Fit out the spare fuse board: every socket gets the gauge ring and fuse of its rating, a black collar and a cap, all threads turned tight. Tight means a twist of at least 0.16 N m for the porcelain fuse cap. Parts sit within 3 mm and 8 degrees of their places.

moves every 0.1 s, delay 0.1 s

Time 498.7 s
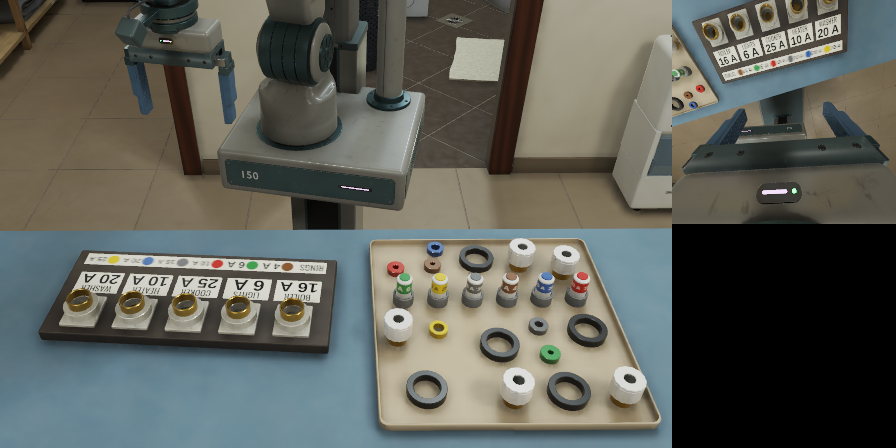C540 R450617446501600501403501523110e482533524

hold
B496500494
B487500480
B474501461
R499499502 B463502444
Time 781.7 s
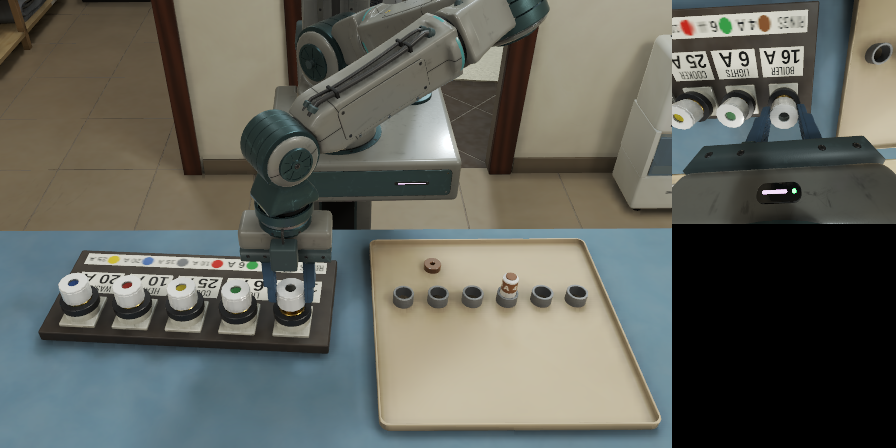C540 R485662403500600500599500487037e552581455

R500502500500555500500
R500501500500536500500
R500501500500515500500
hold
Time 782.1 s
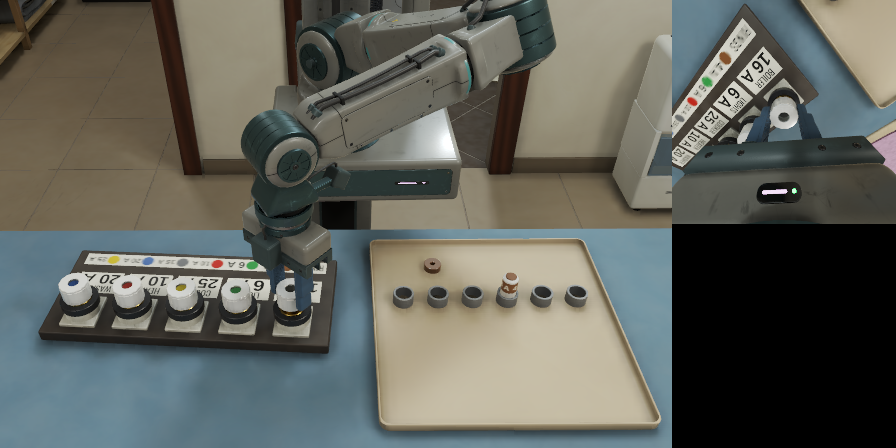C540 R484662403500600500573500432037e556590452

hold
R500501500500500500511
hold
R500501500
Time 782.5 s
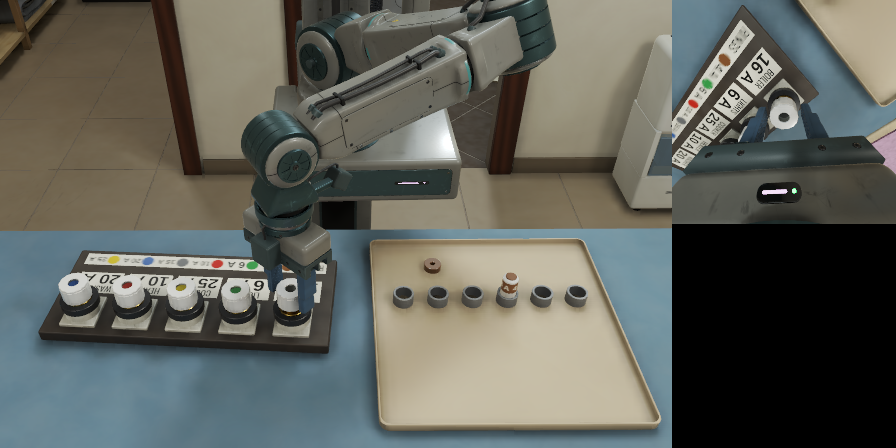C540 R484663403500600500573500431048e556590452

hold
R500500500500496500500e501502500
R500500500500478500500e499496502
R500500500500457500500
R500499500500445500500e492481505
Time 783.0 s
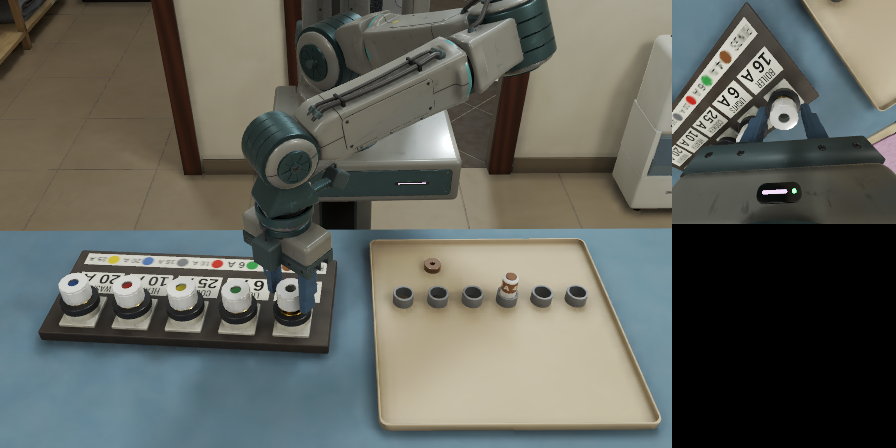C540 R484663403500600500580500440048e556590452

R499499500500442500500
R500500500500442500500e491480506
R500500500500442500500
R500500500500442500500e489480507
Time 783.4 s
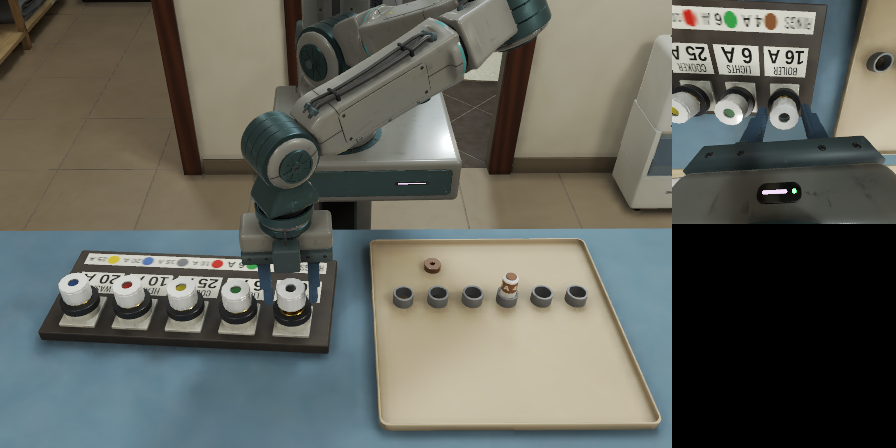C540 R484663403500600500599500515048e553582454

R500499500500442500500
R500499500500442500500e487480507
R500499500500442500500
R500500500500442501500
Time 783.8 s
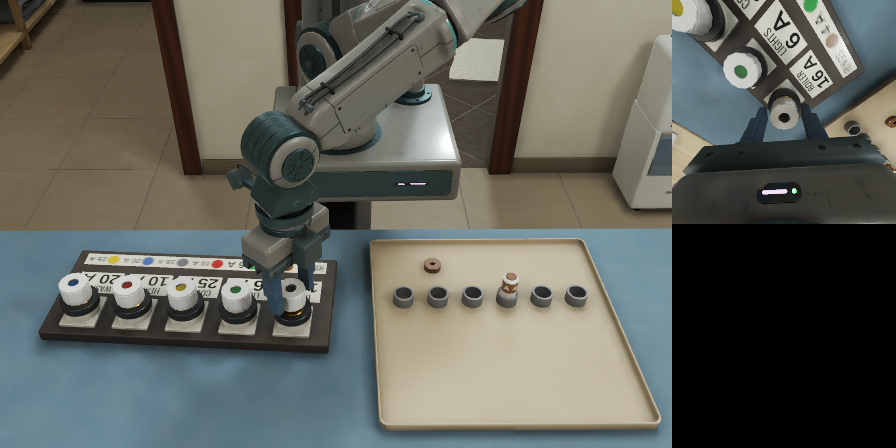C540 R485663403500600500557500582048e547574457

R500500500500442501500e483480507
R499500500500442500500
R500500500500442500500e481482506
R500499500500442500500
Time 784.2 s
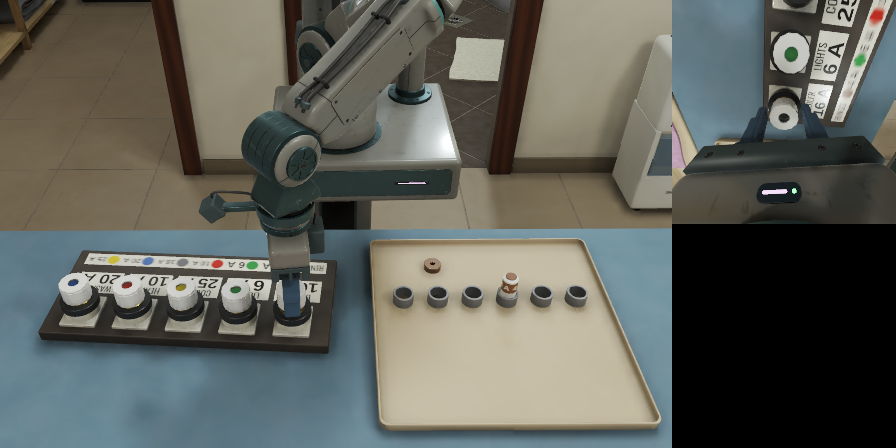C540 R485663403500600500479500598048e540565460

R500499500500442500500
R500499499500442500500e479485507
R500500500500442501500
R501500500500442501500
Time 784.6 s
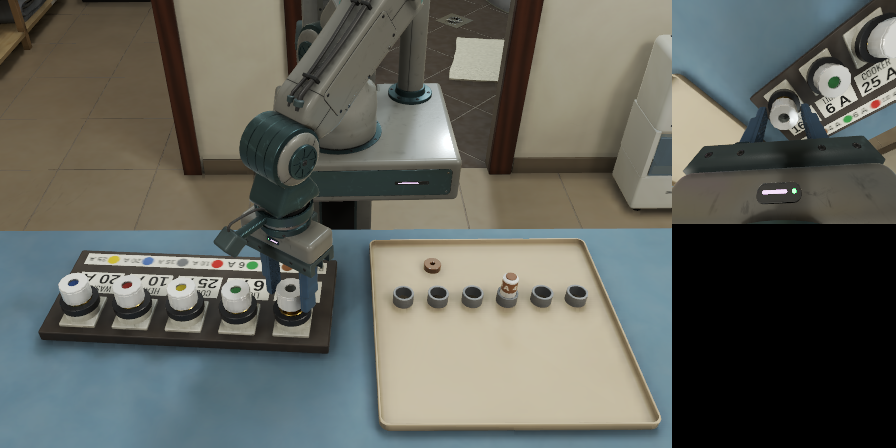C540 R484663403500600500414500551048e531558463

R499499500500442500500e479488505
R499499500500443500500
R500500500500443501500
R501500500500442501500
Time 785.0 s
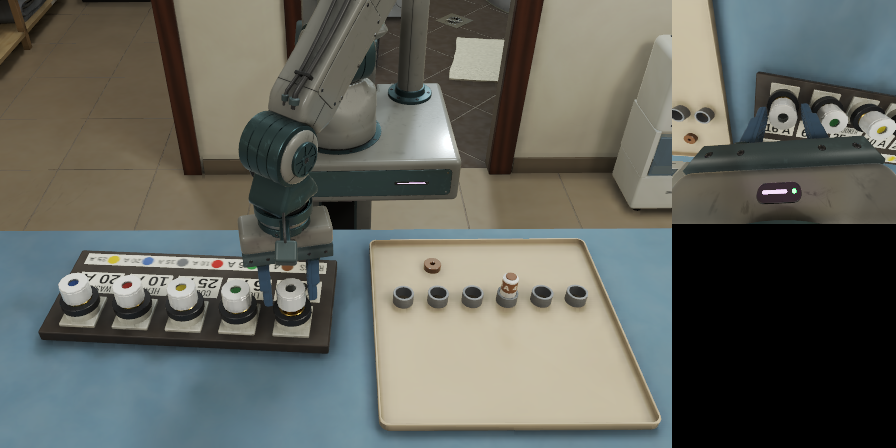C540 R485663403500600500404500472048e523553465

R499500500500442501500
R500499500500442500500e483494504
R500500500501442500500
R501500500501442501500
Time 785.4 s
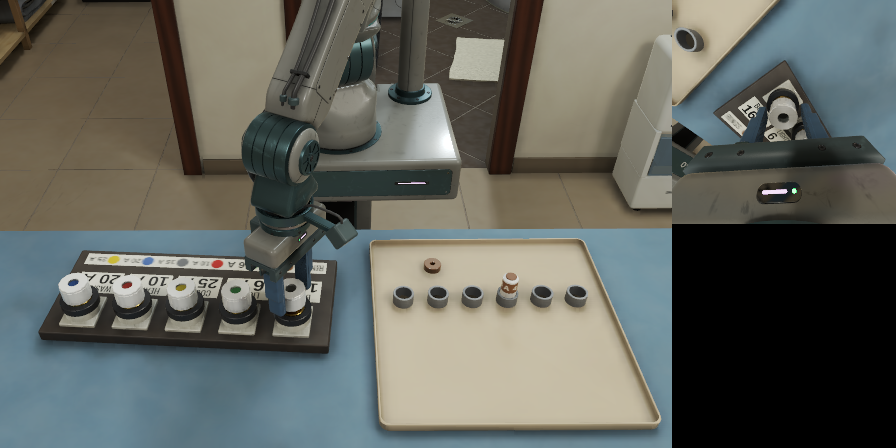C540 R485663403500600500454500411048e515550467

R500500500500442501500
R500499500500442500500
R499499500500443500500e485497503
R500500500500443500500
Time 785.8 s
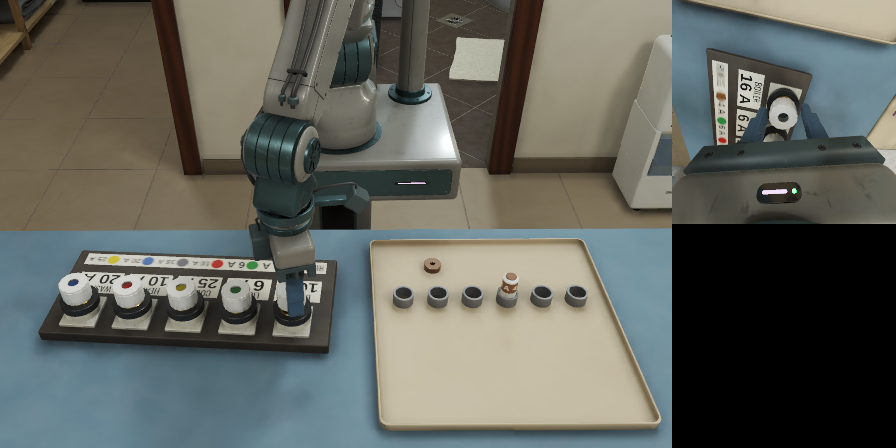C540 R485662403500600500524500403048e507548468

R501500500500446500500e481497504
R500500500500465500500
R499500500500486500500
hold
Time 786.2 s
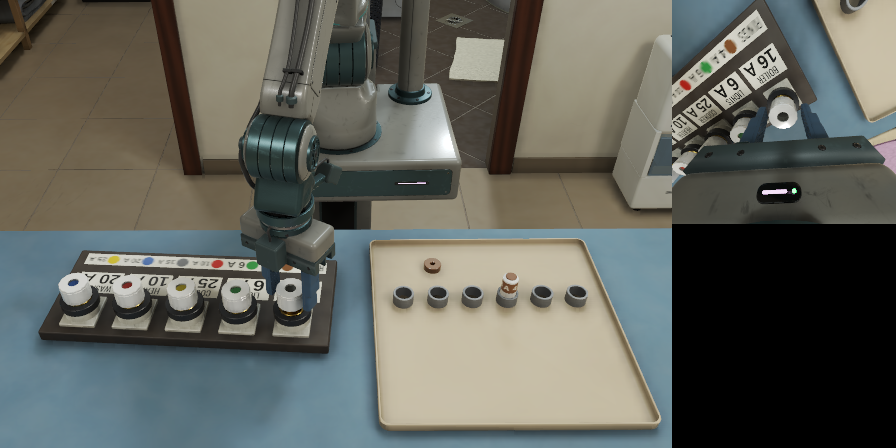C540 R485662403500600500586500450048e501547469

R500500500500500500500
R499500500500500500460
R500500500500500500460
R501500500500500500465
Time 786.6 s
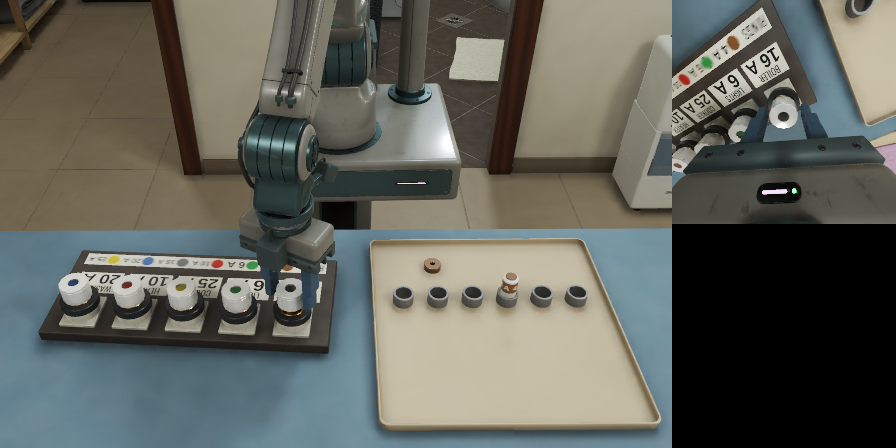C540 R485662403500600500588500452035e501547469

hold
R501500500500504500500
R500500500500523500500
R500500500500543500500
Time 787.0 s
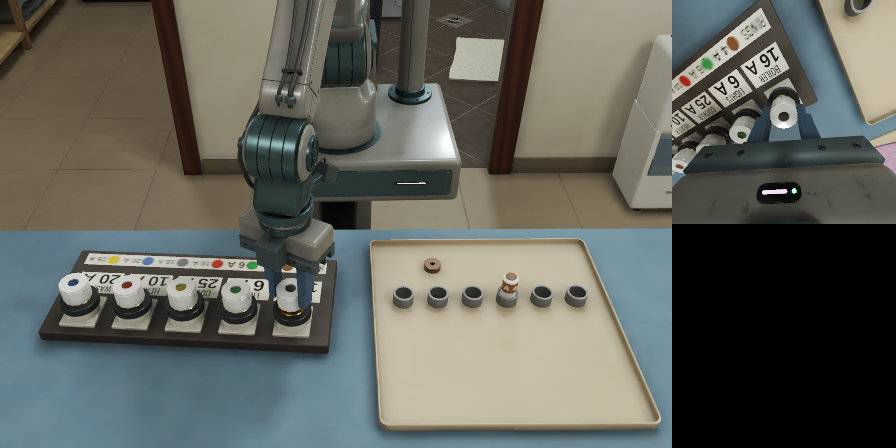C540 R485662403500600500585500448035e501547469

R501500500500555500500
R501500500499557499500
R501500499499558499500
R501500499499558499500e518504496
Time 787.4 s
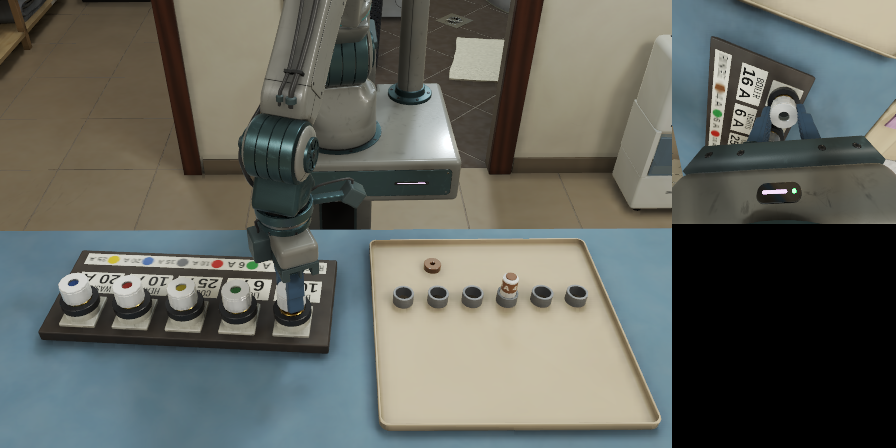C540 R484663403500600500526500404035e505548469

R501500499499557499500
R501500499499557499500
R501500498499557499500
R501500498499558499500e519506496
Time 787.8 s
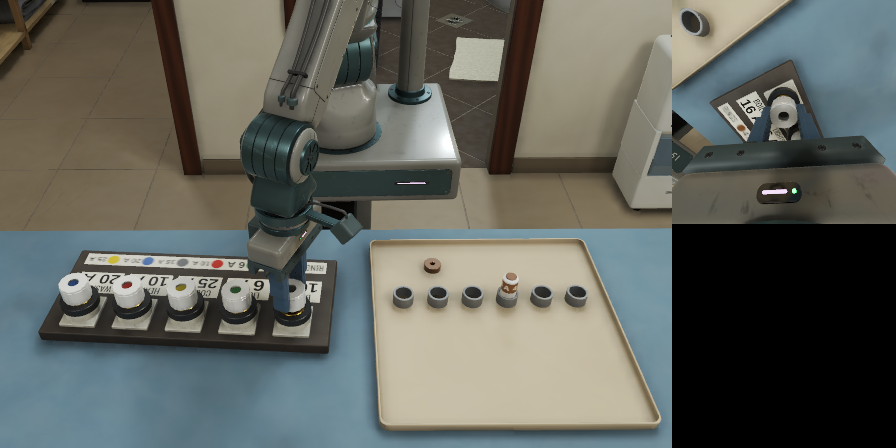C540 R484663404500600501449501414035e512549467

R501500498499558500500
R501500497499558500500
R500500497498557500500
R500500497498557500500e521510495
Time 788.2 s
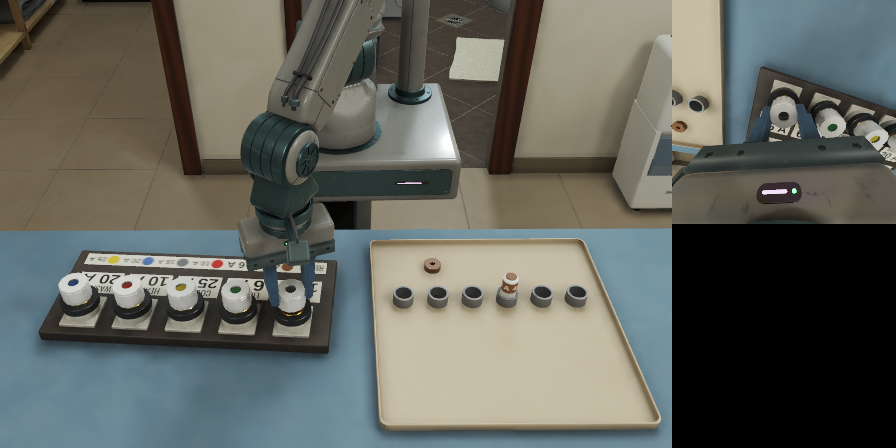C540 R485663404500600501402500478035e520552466

R500500497499557500500
R499500497499558500500
R499500497499558500500e522513494
R499500497499558500500
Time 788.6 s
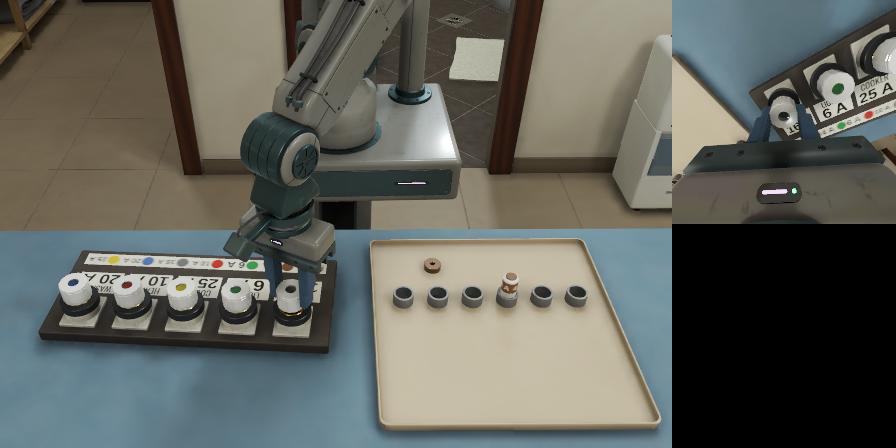C540 R485663404500600501417500556035e528556463

R499500497499557500500
R499500498499557501500e522518493
R498500498499558501500
R498500498499558500500
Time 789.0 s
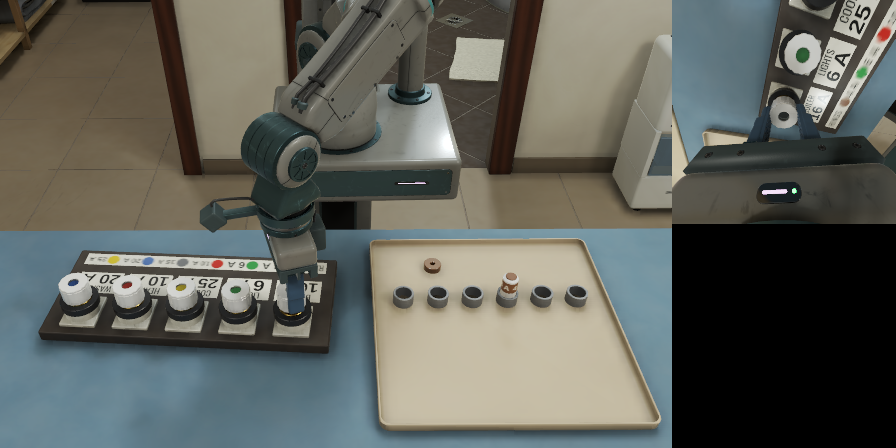C540 R485663403500600501482499598035e537562461

R498500498499558500500e520521492
R498500499499557501500
R498500499500557501500
R498500499500558500500e516522492
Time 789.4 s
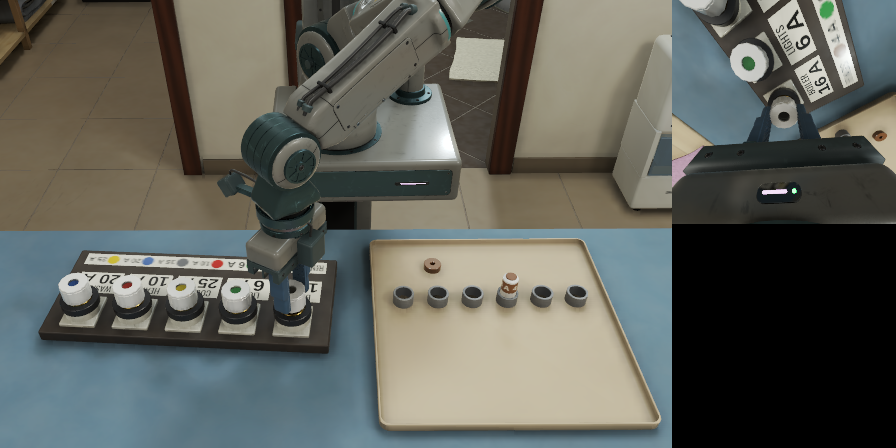C540 R485663403500600501559499581035e545570458

R498500499500558500500
R499500500500558500500
R499500500500557500500e513522493
R499500500500557500500
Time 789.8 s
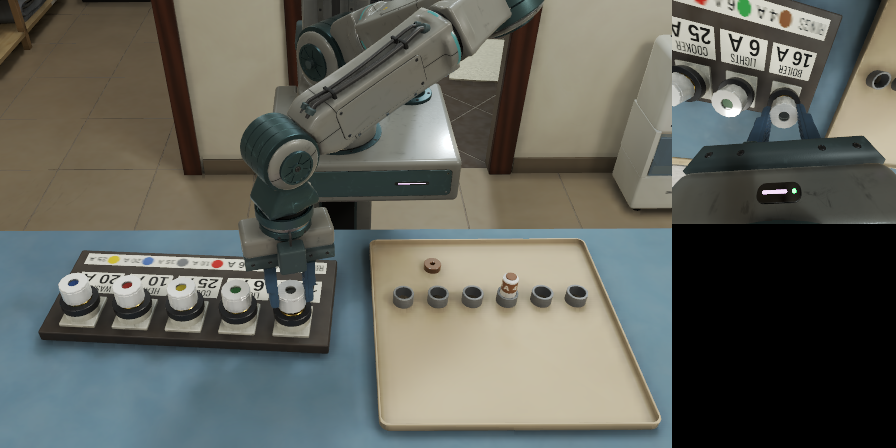C540 R485663403500600500599499513035e550579455

R499500500500558500500
R499500500500554500500e509520495
R500500500500535500500
R500500500500514500500
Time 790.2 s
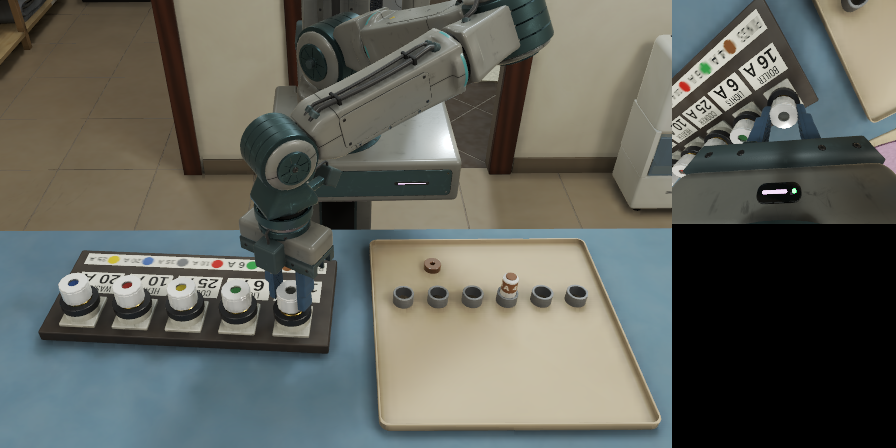C540 R484663403500600500580500441035e555587453

hold
R500500499500500500500
hold
R500500499500500500513
hold
R500500500
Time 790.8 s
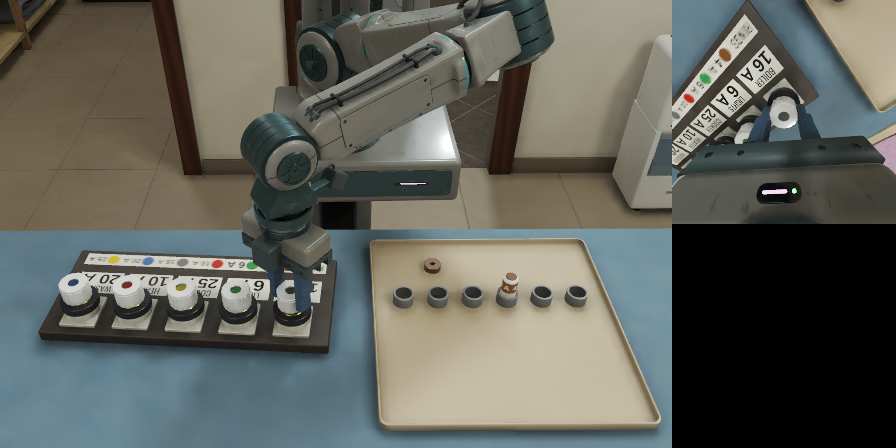C540 R484663403500600500577500436045e555589452

hold
R500500501500496500500
R500500500500478500500
R500499500500458500500e494485504
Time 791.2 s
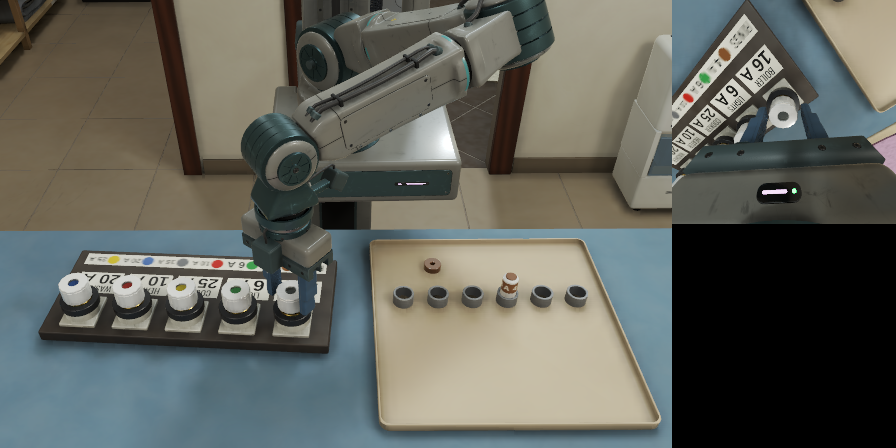C540 R484663403500600500578500438048e555588452

R499499500500447500500
R500500501500445500500e491481506
R500500500500444500500
R500500500500444501500e490481506
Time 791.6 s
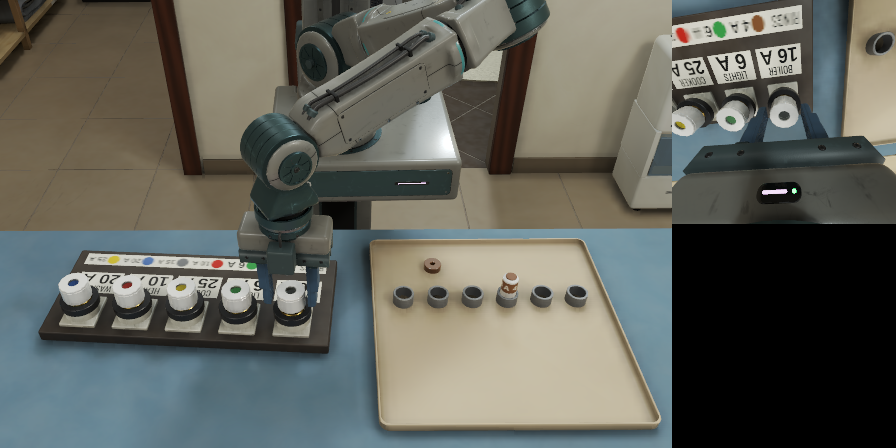C540 R484663403500600500600500499048e552582454

R500500500500444500500
R500500501500445500500e487481506
R499499500500445500500
R500499500500444500500
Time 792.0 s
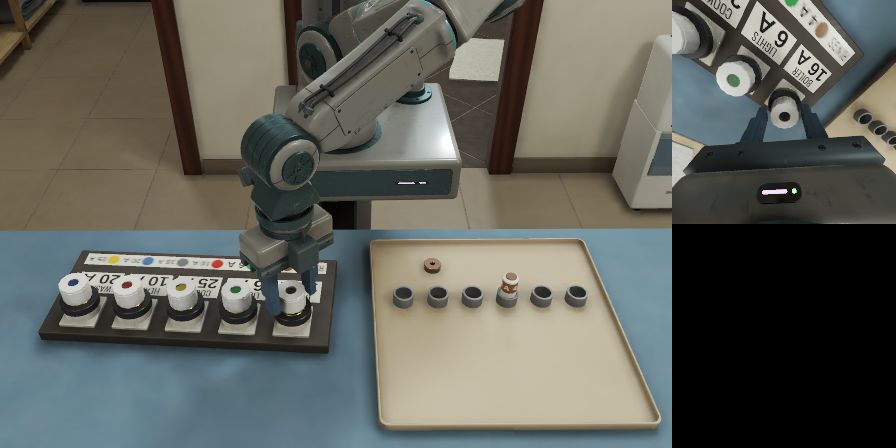C540 R484663403500600500572500570048e547573457

R500499500500444500500e483481507
R500500500500444500500
R500500500500445501500
R500500500500445501500e481483507
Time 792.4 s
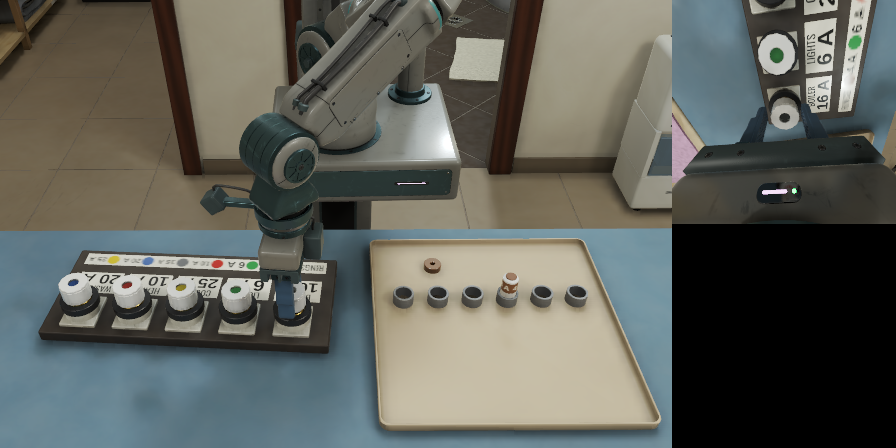C540 R485663403500600500501500600048e540566459

R500500500500444500500
R500500500500444500500e480485506
R499499500500445500500
R500500500500445501500
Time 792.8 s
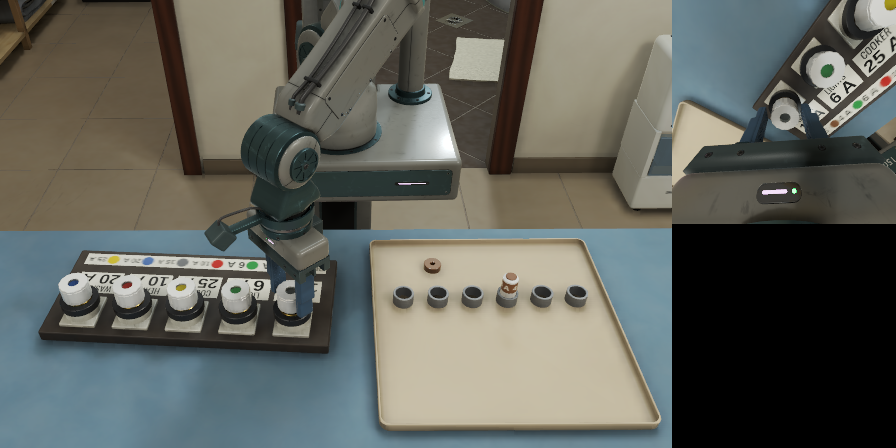C540 R485663403500600500430500571048e532559462

R500500500500444501500e480489506
R500499500500444500500
R500499500501445500500
R500499500500445500500e482492504
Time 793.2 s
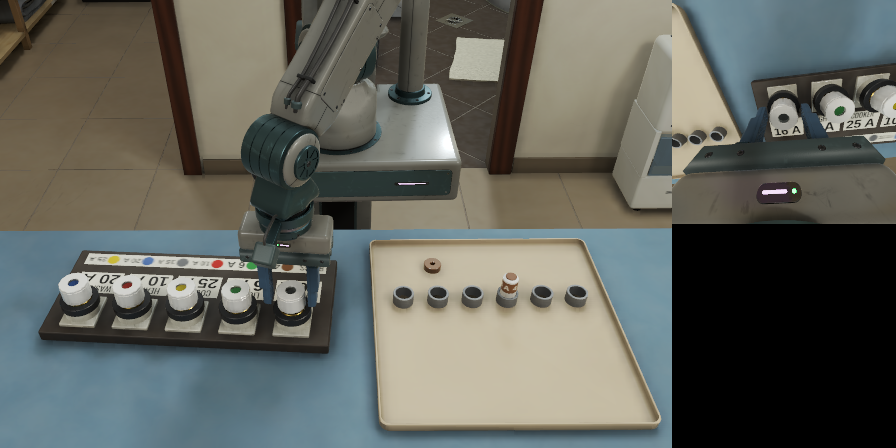C540 R485663403500600500400500501048e523554465

R500500500500444501500
R501500501500444501500
R500500500500445501500
R500500500500445500500
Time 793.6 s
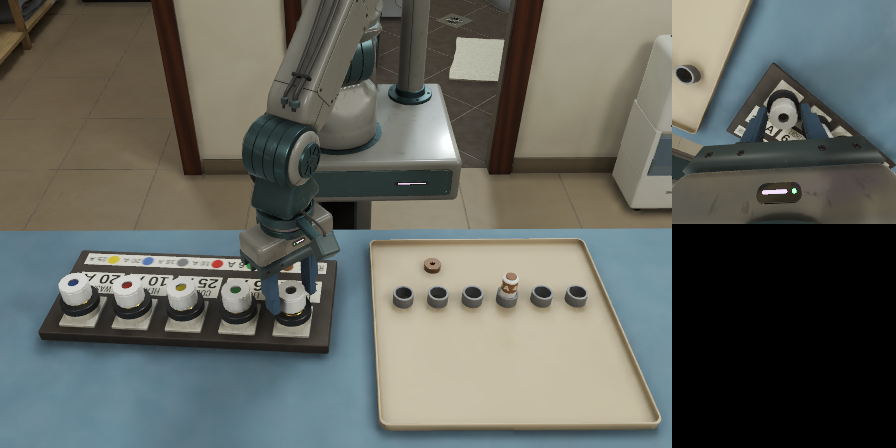C540 R485663403500600500429500430048e516551466

R500500500500444500500e484496502
R500500500500444500500
R500500500500445501500
R500500500500445501500
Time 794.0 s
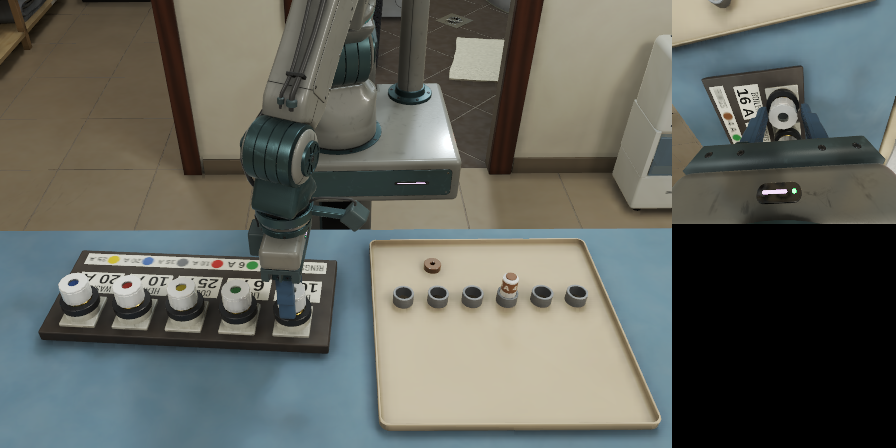C540 R485663403500600500499500400048e509549468

R500500500500444501500
R500499500500448500500
R500499500500466500500e494499501
hold
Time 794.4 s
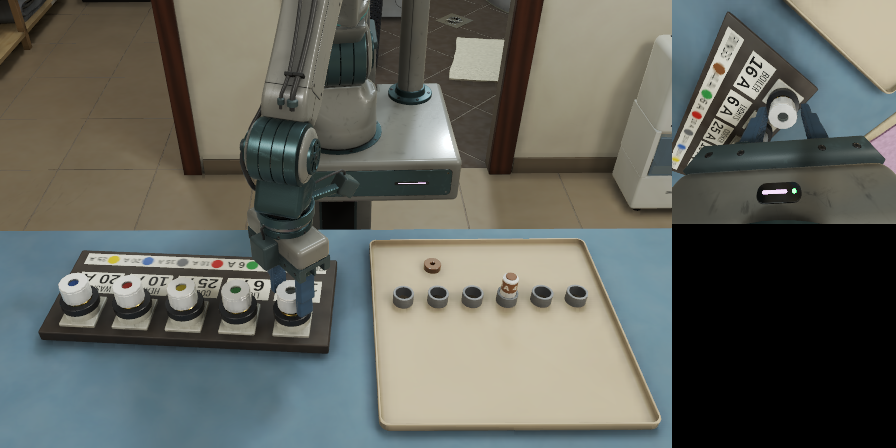C540 R485663403500600500569500428048e502547469

hold
hold
R499500500500500500492
hold
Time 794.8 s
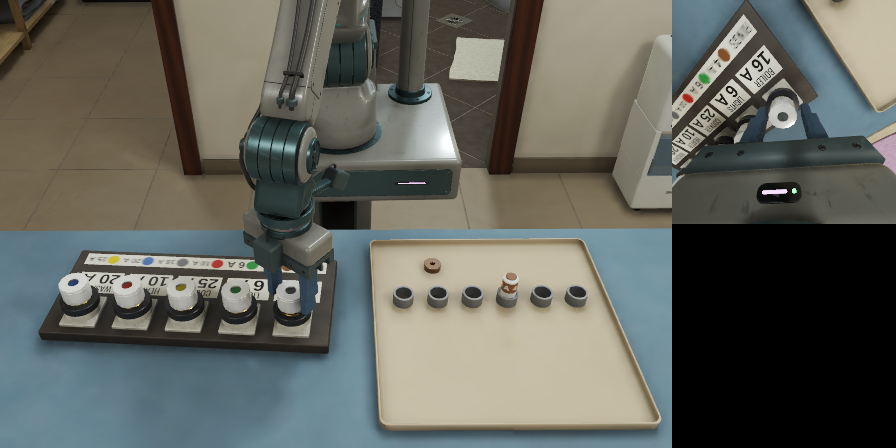C540 R485663403500600500577500436048e502547469

hold
R500500501500500500492
hold
R501500500500500500492
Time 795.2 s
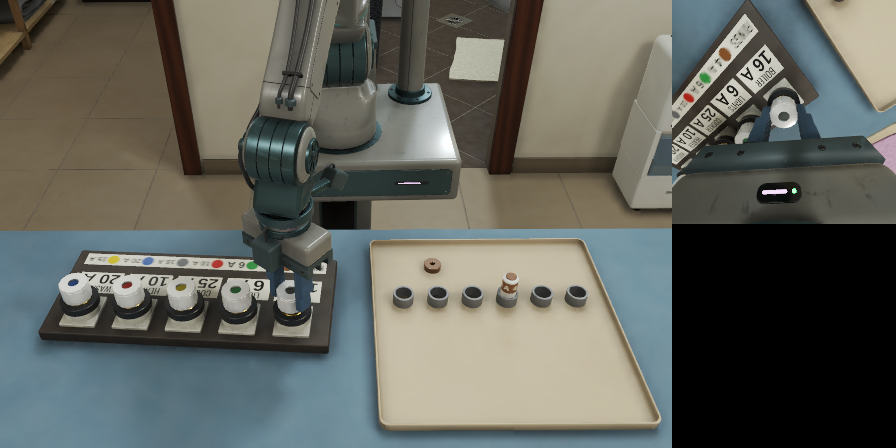C540 R485663403500600500577500437035e502547469

hold
hold
R501500500500512500500
R501500500500534499500
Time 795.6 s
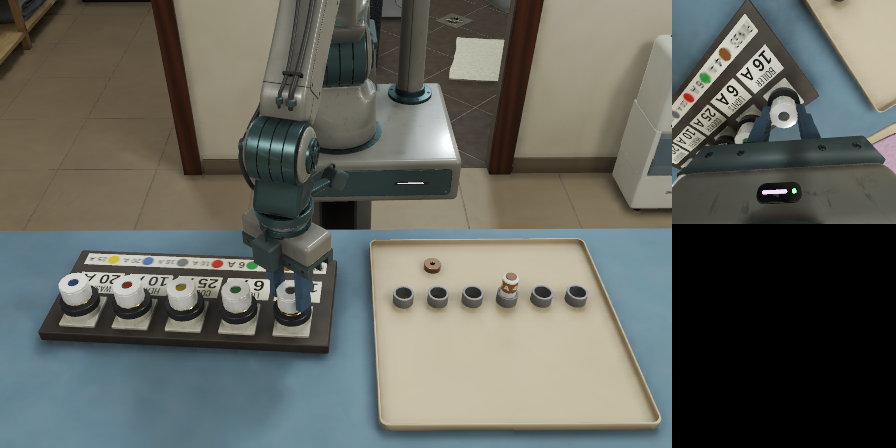C540 R485663403500600500577500436035e502547469

R501500500500551499500
R501500500500557499500
R501500499500557499500e517504497
R501500499499557499500
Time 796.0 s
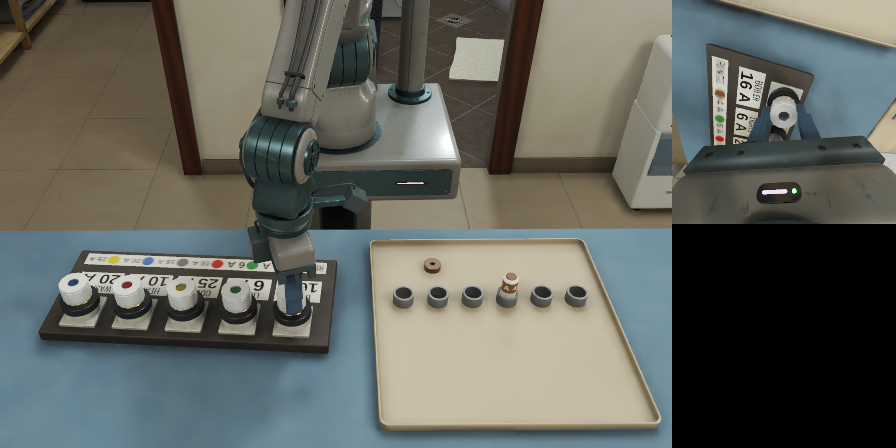C540 R484663403500600500518500402035e506548468

R501500499499558499500
R501500498499558499500
R501500498499558499500e519506495
R501500498499558499500
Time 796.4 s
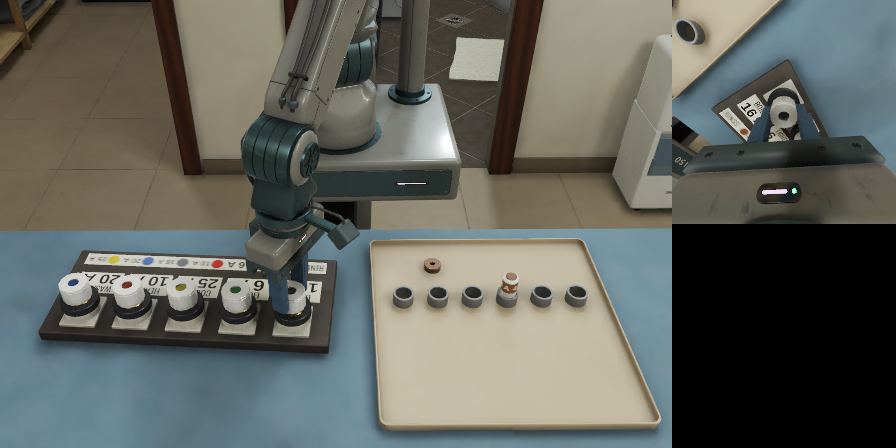C540 R484663404500600501450501413035e513550467

R501500498499558500500
R500500498499557500500e520508495
R500500497499557500500
R500500497499558500500
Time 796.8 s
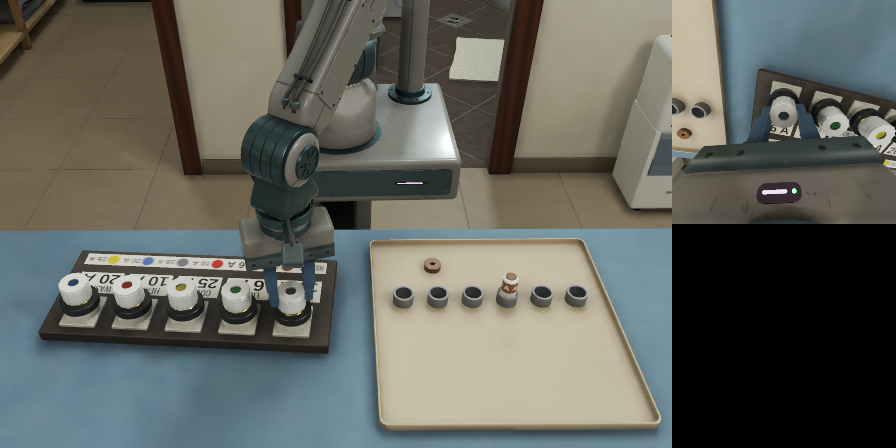C540 R485663404500600501401500485035e521553465

R500500497499558500500e522512495
R500500497499558500500
R499500497499558500500
R499500498499558500500e523516493
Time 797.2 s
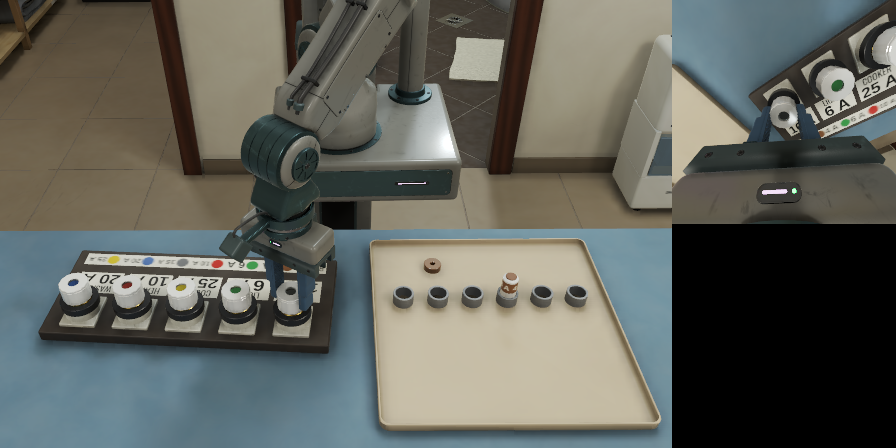C540 R485664404500600501421500562035e529557463

R499500498499557500500
R499500498499557501500
R499500498499558501500e521519493
R498500498499558501500
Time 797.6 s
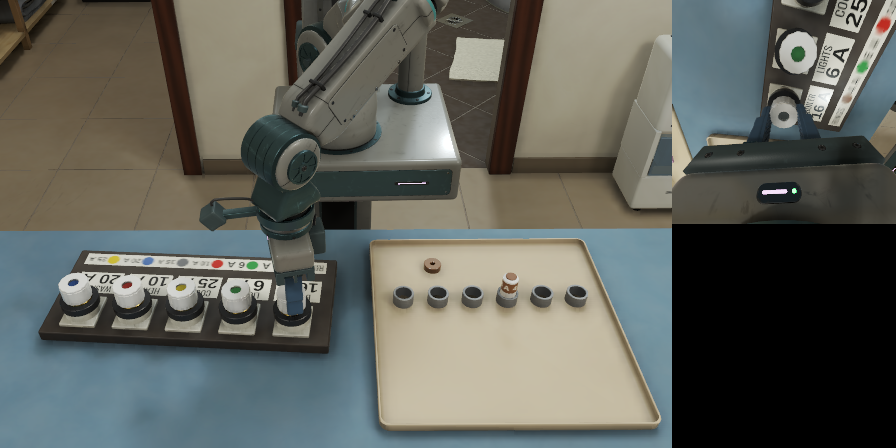C540 R485664403500600501489499599035e538564460

R498500499499558500500e520522492
R498500499499558500500
R498500499500558501500
R499500499500558501500
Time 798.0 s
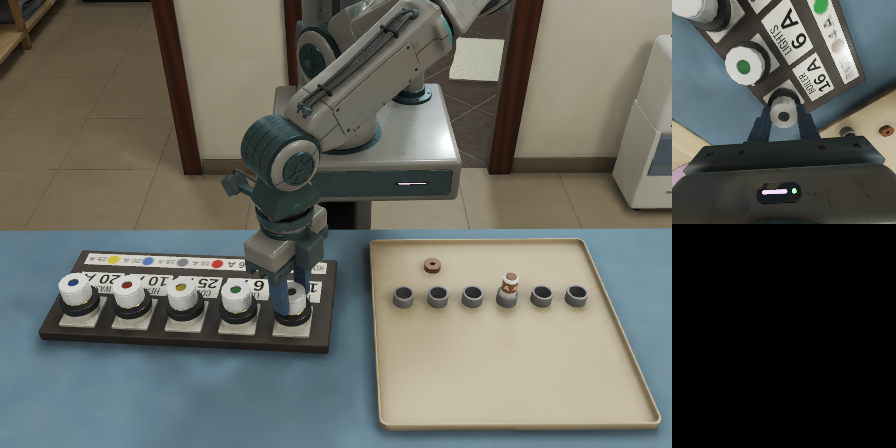C540 R485664403501600500565499576035e546572457

R499500499500558500500e515522493
R499500500500557500500
R499500500500557500500
R499500500500557500500e511522494
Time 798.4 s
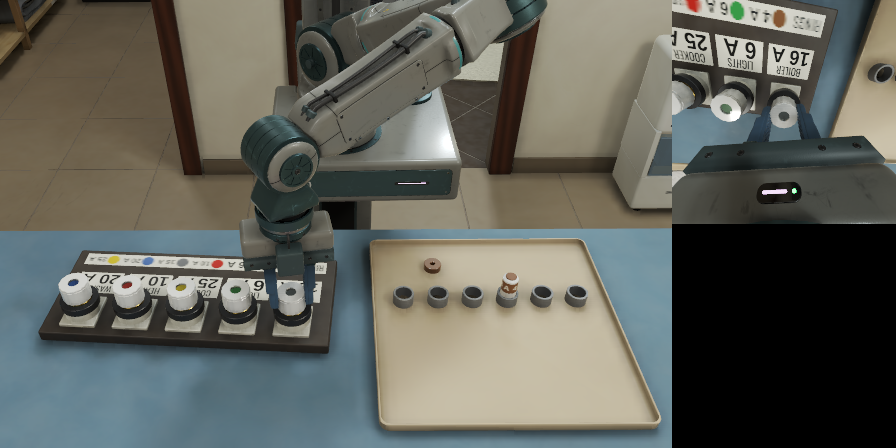C540 R485664403500600500600500506035e551580455

R499500500500552500500
R500500500500542500500
R500500500500535500500
R500500499500532500492e506513497
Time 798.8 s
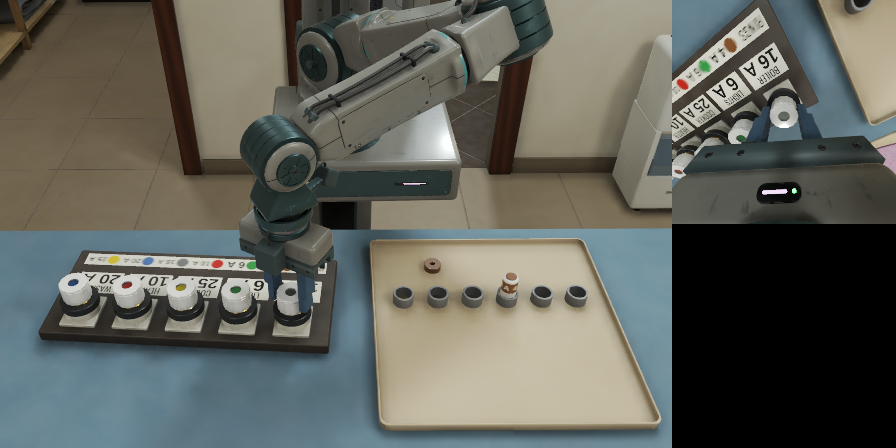C540 R484664403500600500583500444038e554587453

R500500499500525500500
R501500500500514500500
R501500500
hold
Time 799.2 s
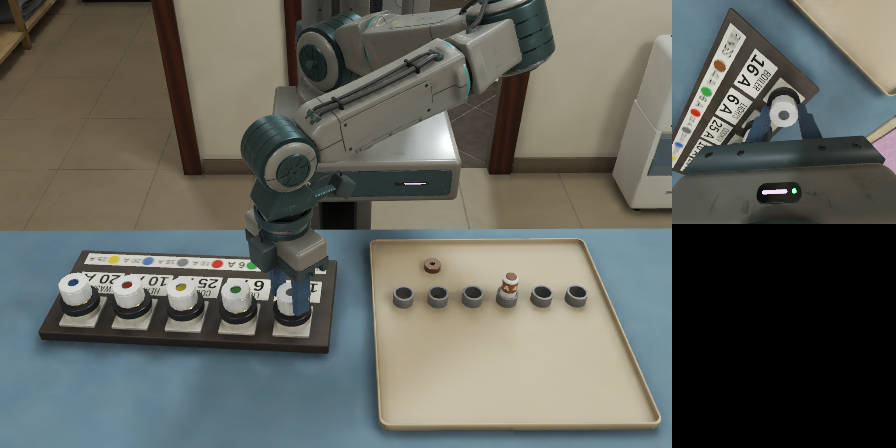C540 R484664403500600500564500423037e556591452

hold
hold
hold
R501500500500500500511
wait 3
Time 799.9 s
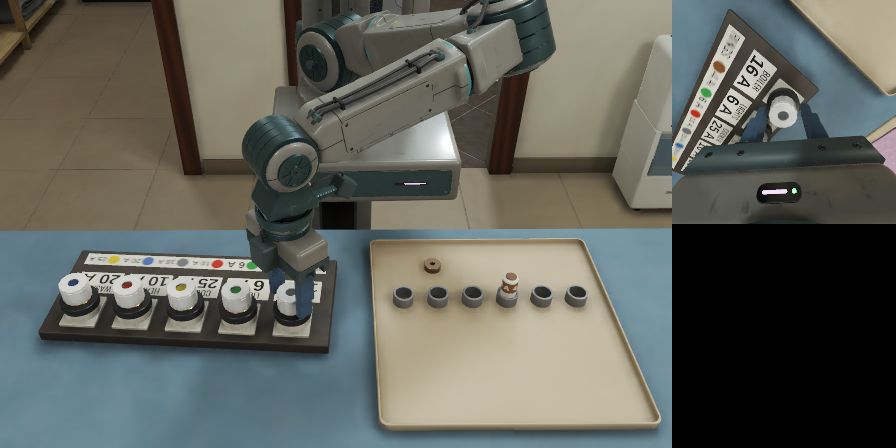C540 R484664403500600500564500423048e556591452

R500495500
R500487500
R500474501
R499461502
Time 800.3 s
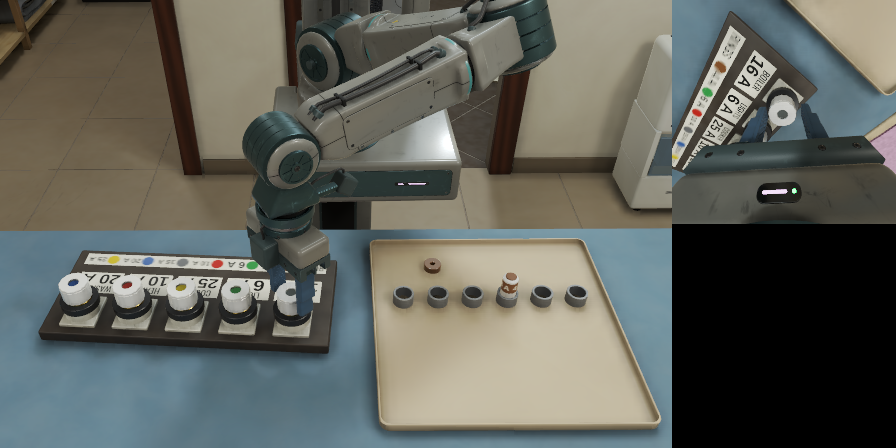C540 R485662403500600500564500423048e556590452

R500452506e498479512
R502449513e501478516
R504456524e505478521
R505467534e509480525
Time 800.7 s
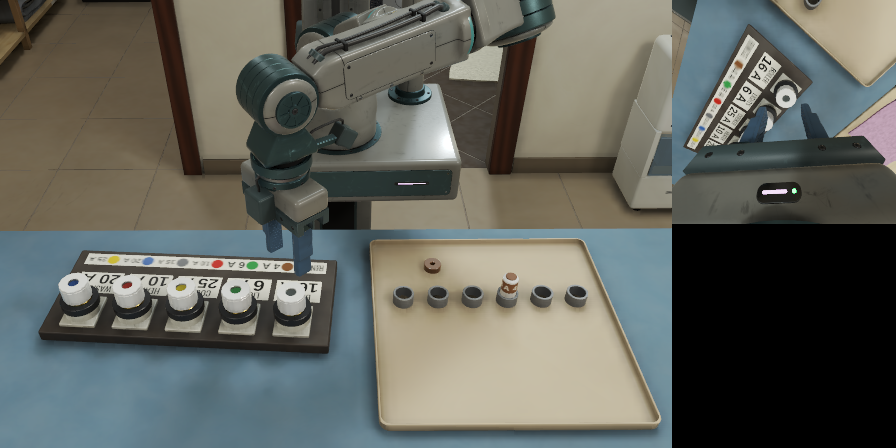C540 R485644405500600500564500423048e556582457

R505481536
R504491530
R502498519
R501500508
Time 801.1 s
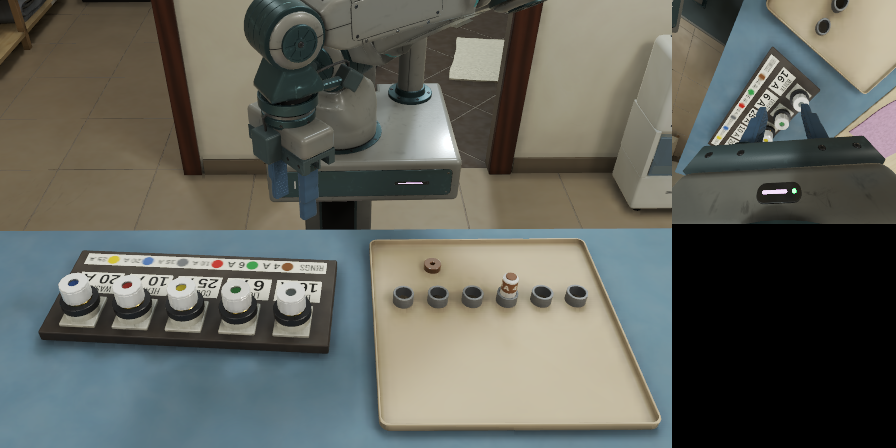C540 R487634418500600500564500423048e560575467

hold
hold
hold
R500500500500500499500
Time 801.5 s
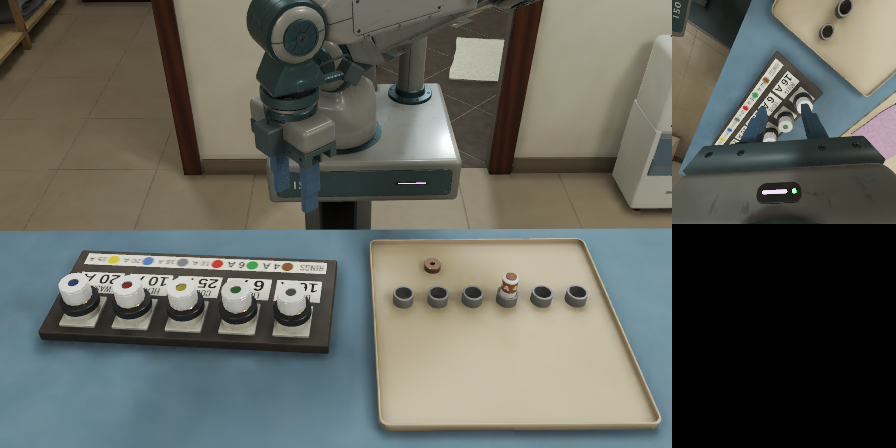C540 R487634420500600500564500423048e561575468

hold
hold
hold
hold
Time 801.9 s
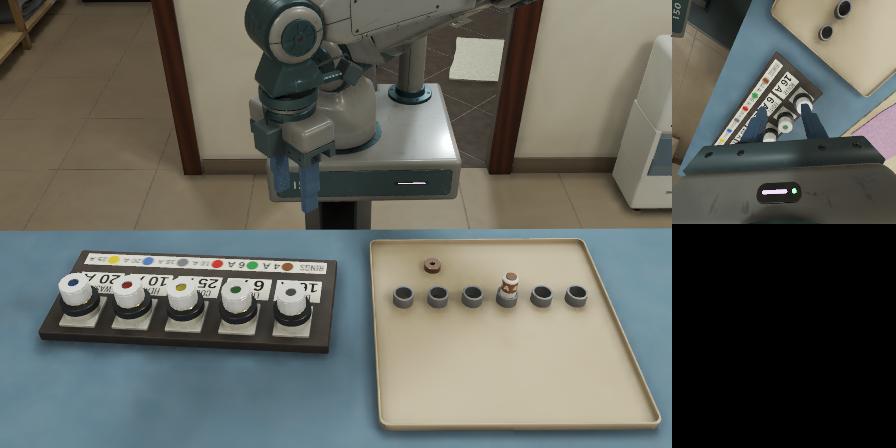C540 R487634420500600500564500423048e560574468

hold
hold
hold
hold
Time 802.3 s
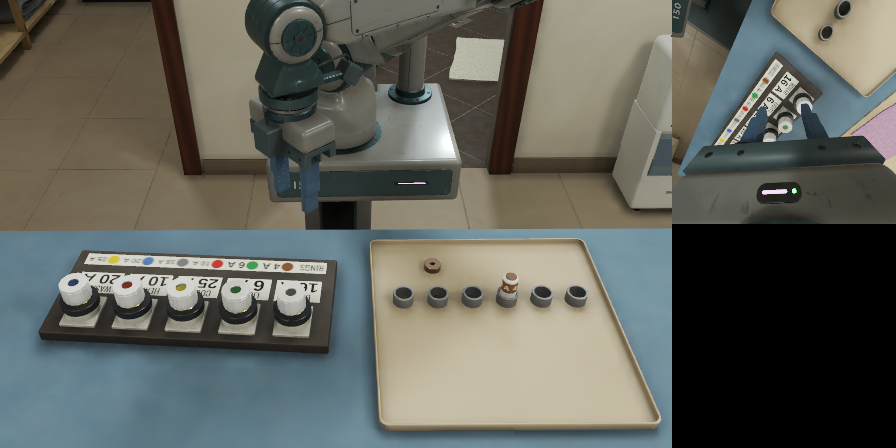C540 R487634420500600500564500423048e560574468

hold
hold
hold
hold
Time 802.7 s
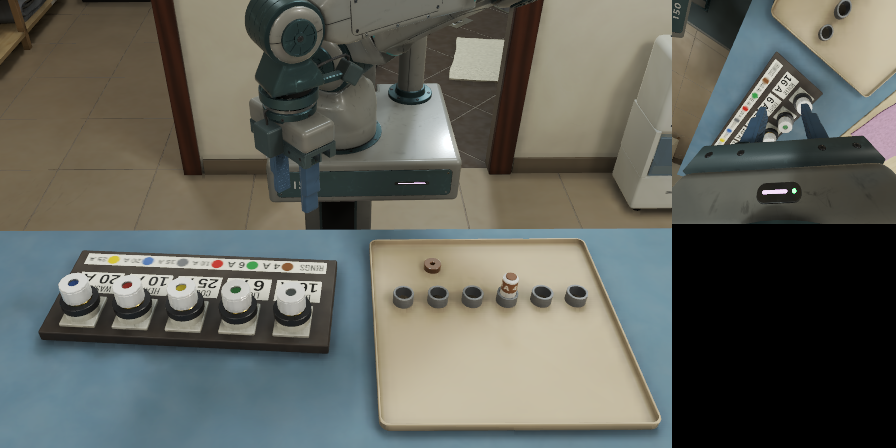C540 R487634420500600500564500423048e560574468

done
